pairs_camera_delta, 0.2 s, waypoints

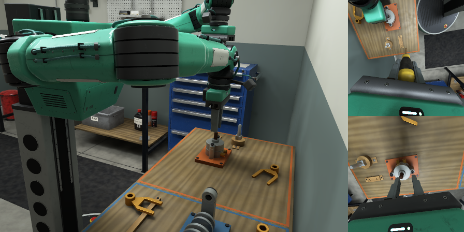R 130 30 810, -2 94 34, -40 30 -87, 30. L 146 -191 922, -3 95 32, -72 -24 65, 29. Base. Camera 398, 4 -95 -32

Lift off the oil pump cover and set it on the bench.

R: position x=+5 y=+1 z=+13 rotation rx=-0.9 ry=+0.3 rz=+1.1 | L: position x=-3 y=-24 z=+39 rotation rx=+0.3 ry=+0.0 rz=+0.2 grip=-29 | base forward=+0 left=+0 turn_left=+0.0
